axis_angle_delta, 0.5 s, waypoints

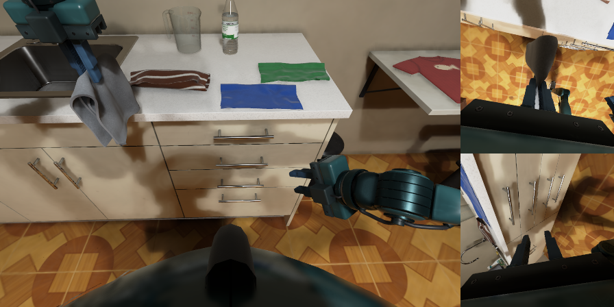R 396 -156 893, 58 44 -68, -60 -33 -73, 30. L 490 262 1105, 7 1 -100, -1 -100 -1, 9. Base. Head 0 48. Camera 108 0 1309, 67 0 -74, 0 -100 0

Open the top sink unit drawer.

right position: 0.0 0.0 -3.4; rotation: 0.40 0.33 0.86 0.2
left position: 0.0 0.0 -3.3; rotation: -0.72 -0.46 -0.52 0.1; gripper: 0.7
base: 0.1 0.0 0.0
head: 0.0 -0.1
